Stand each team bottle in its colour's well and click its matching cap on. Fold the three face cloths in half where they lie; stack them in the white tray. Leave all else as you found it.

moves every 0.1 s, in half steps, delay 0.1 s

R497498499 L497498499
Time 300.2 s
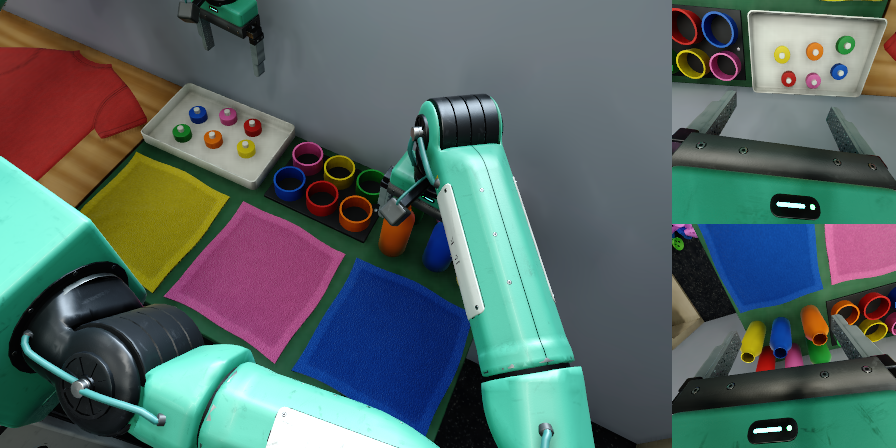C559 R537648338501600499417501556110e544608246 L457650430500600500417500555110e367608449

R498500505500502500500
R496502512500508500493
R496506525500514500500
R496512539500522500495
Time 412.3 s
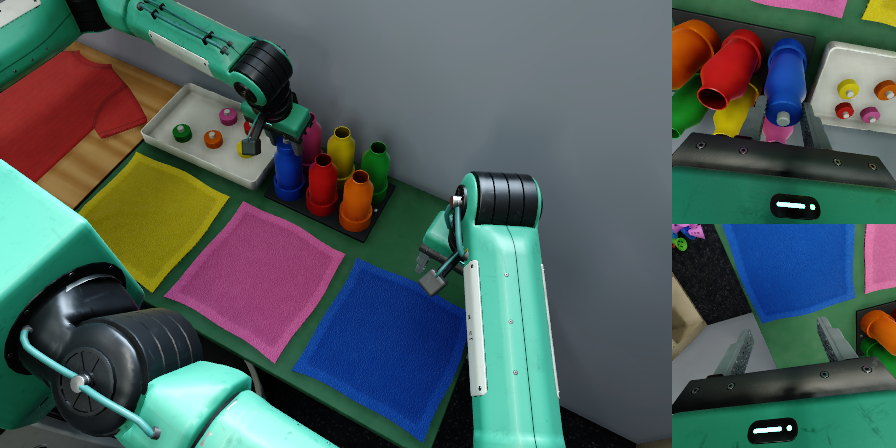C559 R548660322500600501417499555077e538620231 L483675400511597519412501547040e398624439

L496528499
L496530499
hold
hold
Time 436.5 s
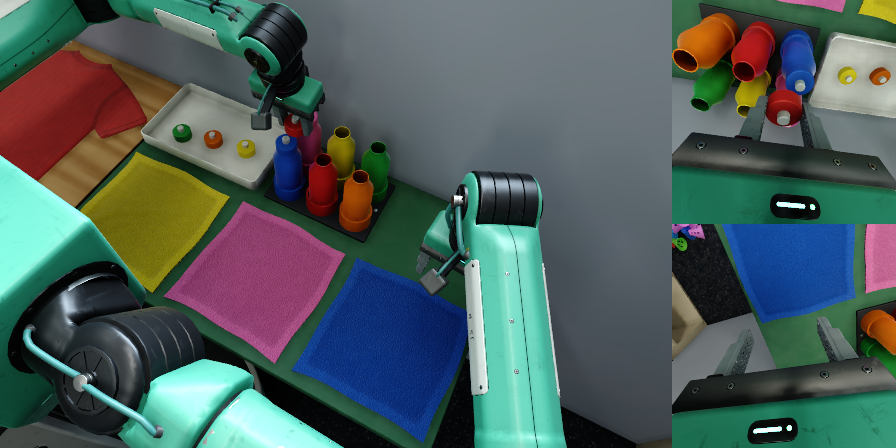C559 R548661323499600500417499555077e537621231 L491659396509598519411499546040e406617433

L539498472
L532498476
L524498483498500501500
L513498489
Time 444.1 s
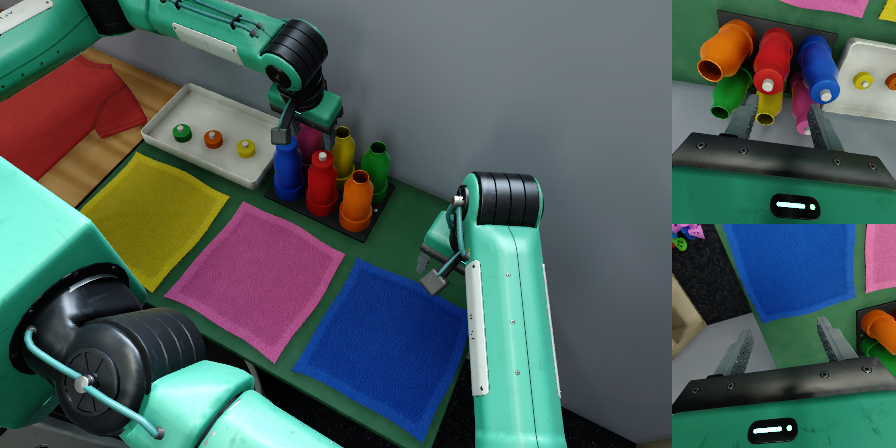C559 R548660323499600501417499555077e538620231 L490661398510598518412500547060e404619434

L430498549
L430498549
L428498550500498500500
L428500550
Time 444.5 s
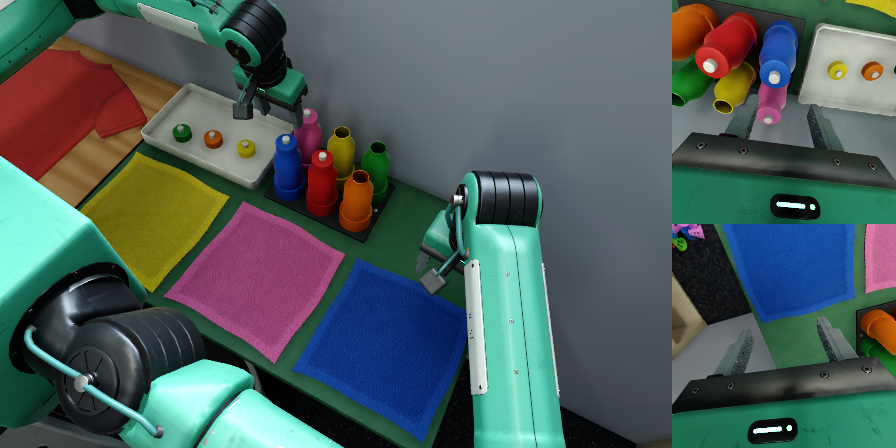C559 R548660323499600501417499555077e537621231 L475661409510598518412501547060e388620444

L430506549
L434518548
L443538543
L455556534e447528512
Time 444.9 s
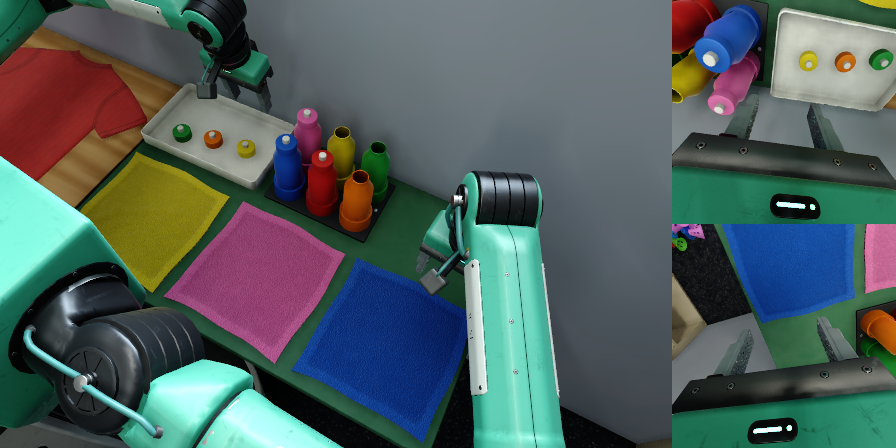C559 R548660323499600501417499555077e537621231 L461666420510598518411501546060e372624449

Re501496504 L470570525e464532506
L484578514e476536504
L491582510
L494578508
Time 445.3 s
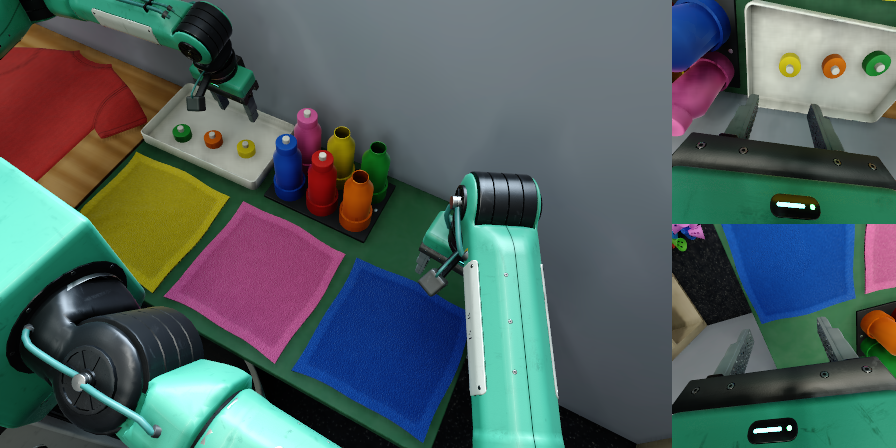C559 R548661323499600501417499555077e537621231 L457681423510598518411500546060e365632450

L496578506
L495574504
L496562501
L498552501
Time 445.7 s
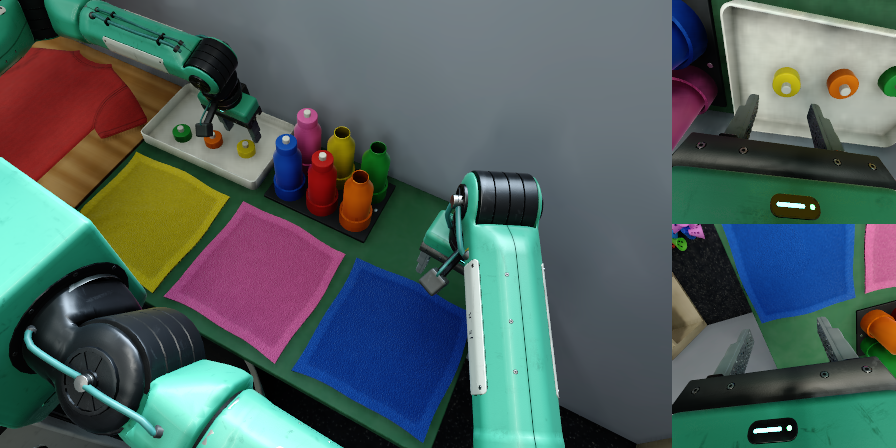C559 R548660323500600501417499555077e537621231 L456700425510598518411500546060e364641449

L500544500e502518495
L498536501
L498524501
L497516499
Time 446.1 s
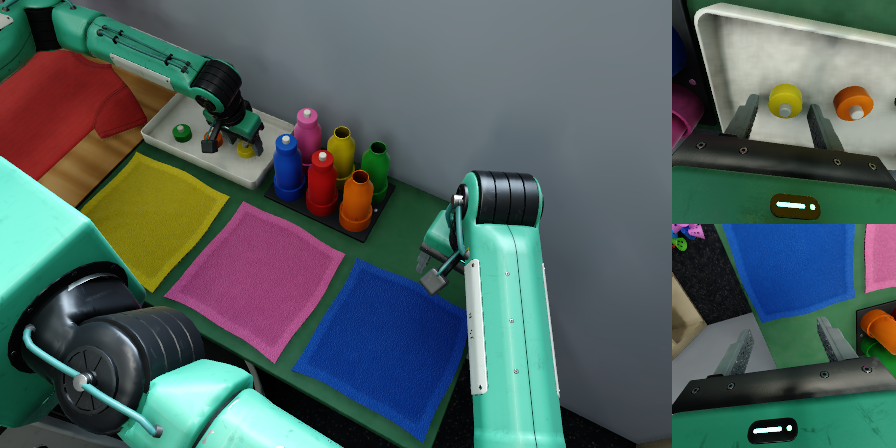C559 R548660323499600501417499555077e537621231 L456708425510598519411500546060e364645448

L497508499
hold
L498498501
L498498501500500500460
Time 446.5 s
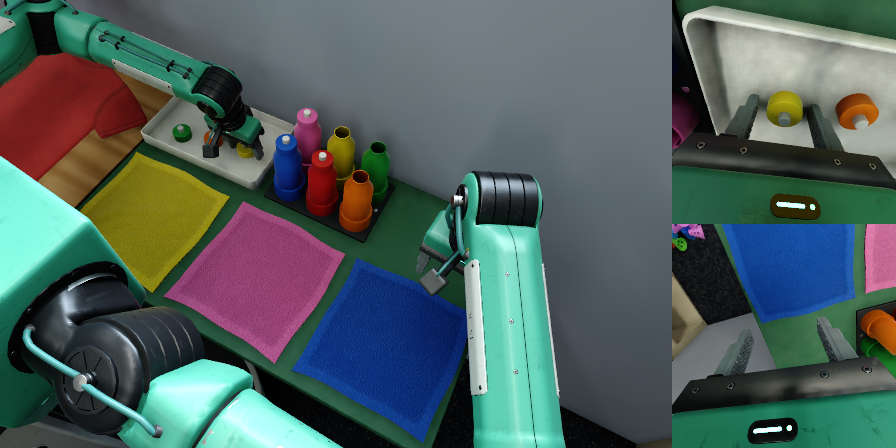C559 R548660323499600501417499555077e537621231 L456709425510598518411500546060e364646448

L498498501500500500460
L498498501500500500460
L497498499500500500460
hold
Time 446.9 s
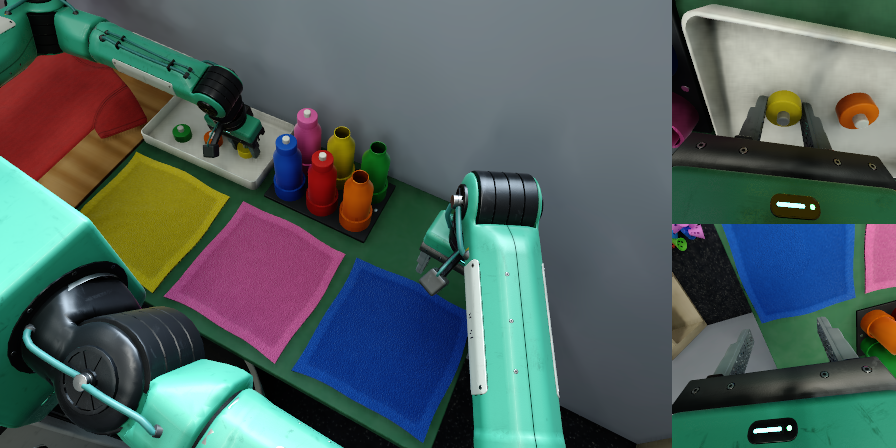C559 R548660323499600500417499555077e537621231 L456709425510598518411500546039e364646448

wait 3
L498490501
L497480499
L497468497
L497458497
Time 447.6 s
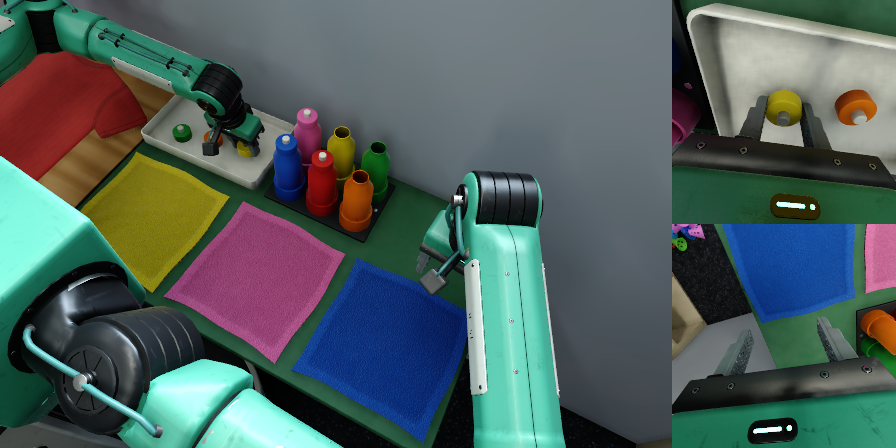C559 R548660323499600500417499555077e537621231 L456705425510598518411500546039e364644448

L497446497
L497436497e502468506
L496426495e504456507
L500414494
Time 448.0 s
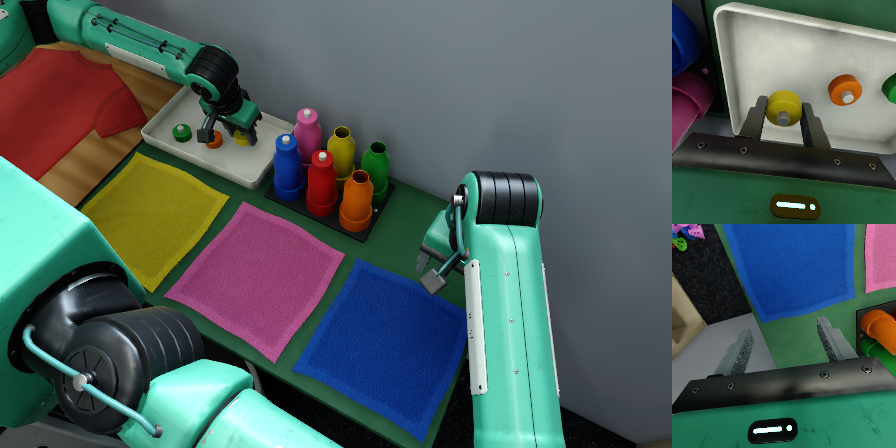C559 R548660323499600500417499555077e537621231 L456694424510598518411500546039e365636450

L500410494
L502410495
L508410493
L518414490
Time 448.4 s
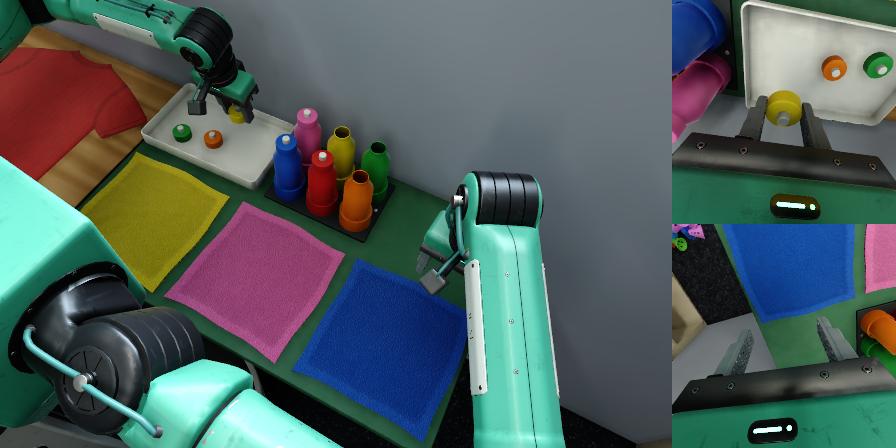C559 R548660323499600500417499555077e537621231 L457674423510598518411500546039e367627450

L539426485
Re501498502 L559444480e564464482
L572466475e576472476
L580484475e581484470
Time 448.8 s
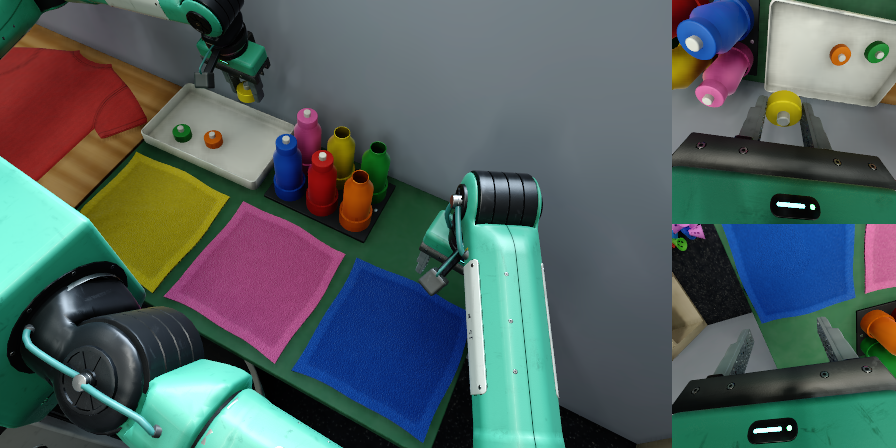C559 R548660323500600500417499555077e537621231 L468660420509598518411500546039e381619446

L585496475
L583500476
L582500474
L580500475
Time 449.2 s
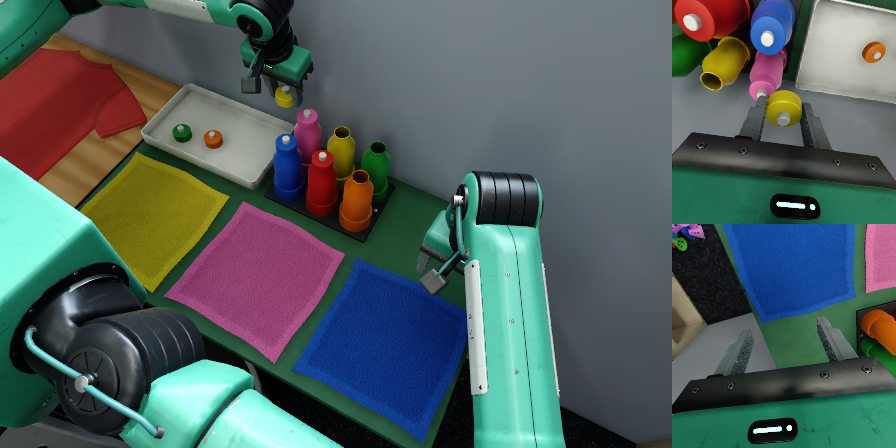C559 R548660323500600500417499555077e538621231 L489659413509598518411500546039e399618438

L573500477
L561500481
L550500485
L539500489e533494472
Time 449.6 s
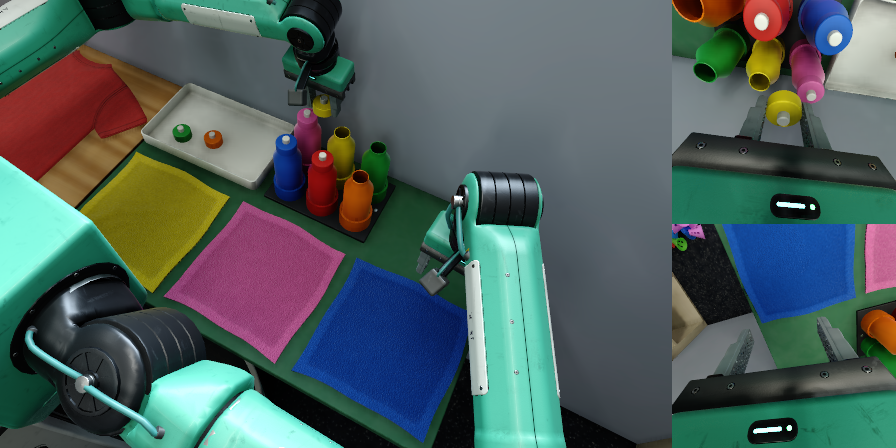C559 R548660323500600500417499555077e538621231 L503659409509598518411500546039e411618429

L527498493
L517498494
L508500497
hold
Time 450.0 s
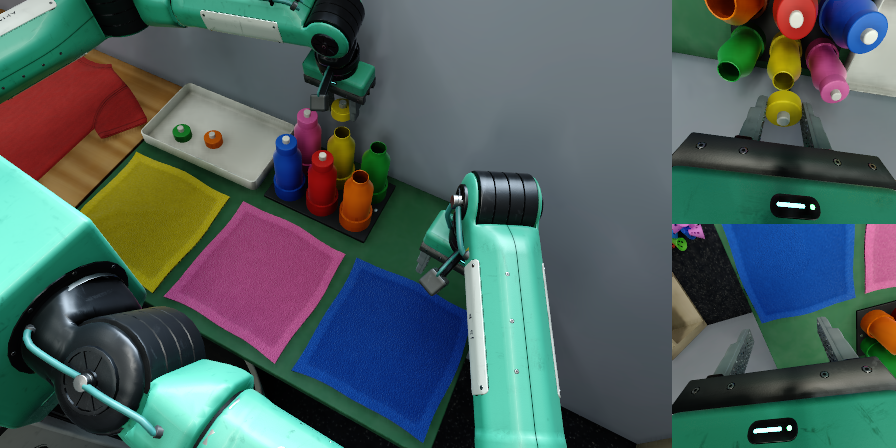C559 R548660323500600501417499555077e537620231 L509660408510598519411500546039e415617426

hold
hold
hold
L497510497
L497522497
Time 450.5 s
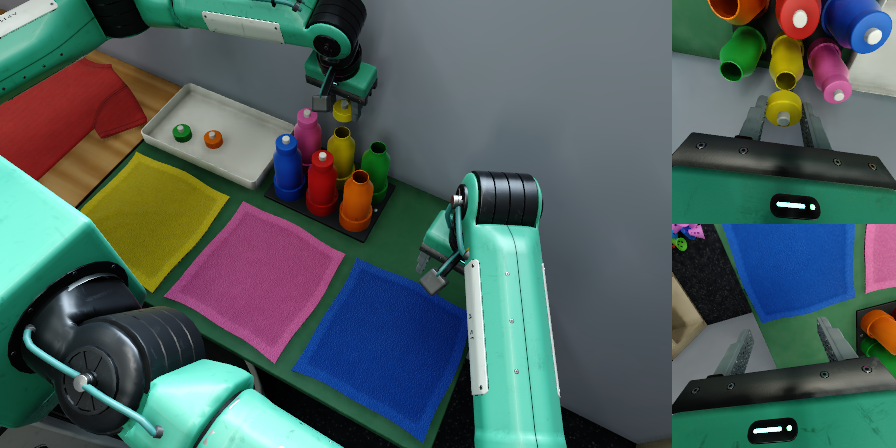C559 R548660323500600501417499555077e537620231 L509661408510598519411500546039e415617426

L495532498
L495536498
L495534498
L497526497
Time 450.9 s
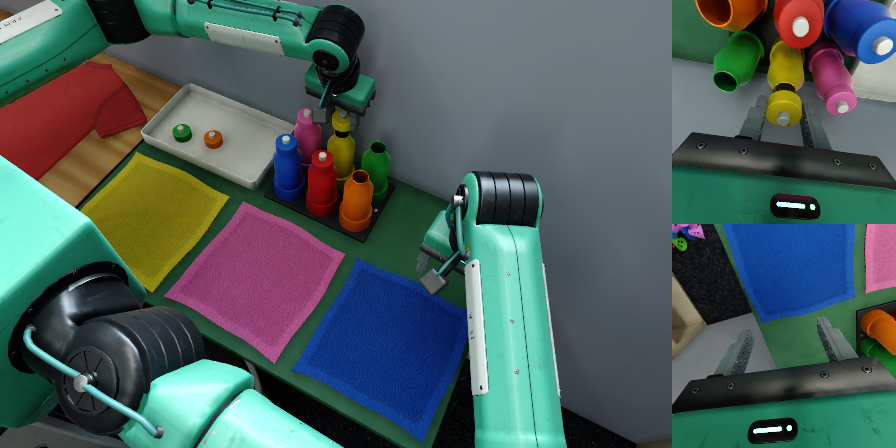C559 R548660323499600500417499555077e537620231 L509669407510598519411500546039e415622426

L497512499
hold
hold
hold
